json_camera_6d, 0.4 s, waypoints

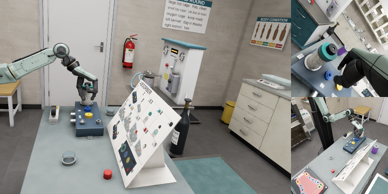R -301 2 1075, -2 99 13, 92 -3 38, 12, tips 19 34 149, 20 78 150, 8 52 89, -13 48 79. Base. Camera 524, 15 -93 -33
{"arm": {"position": [-0.301, 0.002, 1.075], "rotation": [-0.383, -0.126, 0.915, 0.924, -0.029, 0.382], "gripper": 0.012, "thumb": [0.019, 0.034, 0.149], "index": [0.020, 0.078, 0.150], "middle": [0.008, 0.052, 0.089], "ring": [-0.013, 0.048, 0.079]}, "base": [0.000, 0.000, 0.000]}

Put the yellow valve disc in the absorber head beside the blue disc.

{"arm": {"position": [-0.344, -0.035, 1.059], "rotation": [-0.444, -0.207, 0.872, 0.894, -0.029, 0.448], "gripper": 0.012, "thumb": [0.020, 0.034, 0.149], "index": [0.020, 0.078, 0.150], "middle": [0.008, 0.052, 0.089], "ring": [-0.013, 0.049, 0.079]}, "base": [0.000, 0.000, 0.001]}
